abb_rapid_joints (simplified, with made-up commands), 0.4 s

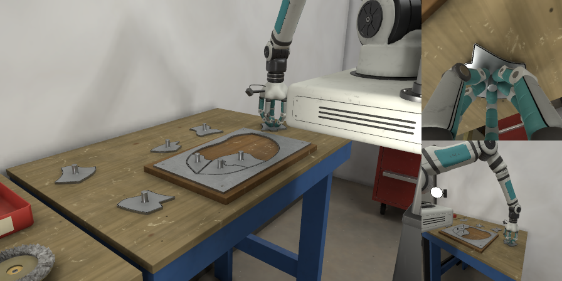R joints 33 48 98 1 35 50, 520 -302 23, 0 0 -100, 10 -99 0, 20, tips 0 -19 146, 15 -5 147, 10 14 147, -11 15 147, -17 -5 147. Torso joints 770. Base. Camera -162 757 380, 65 -69 -32, -73 -68 -1
MoveAbsJ [33.4,47.7,97.8,0.6,34.5,50.3], v10, fine, tool0;
g_MoveTo 20.4;
Set_thumb [0.0,-18.6,146.3];
Set_index [14.7,-4.6,146.6];
Set_middle [10.1,13.7,146.9];
Set_ring [-11.1,15.4,146.6];
Set_little [-17.2,-5.3,146.9];
Set_torso [770.2];
Set_base [0.0,0.0,0.0];

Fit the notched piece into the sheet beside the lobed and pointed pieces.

g_MoveTo 0.0;
Set_thumb [0.0,-11.6,146.9];
Set_index [15.1,-4.4,146.8];
Set_middle [6.1,8.6,146.7];
Set_ring [-6.5,8.8,146.8];
Set_little [-10.4,-3.4,146.9];
Set_base [0.0,-0.2,0.0];
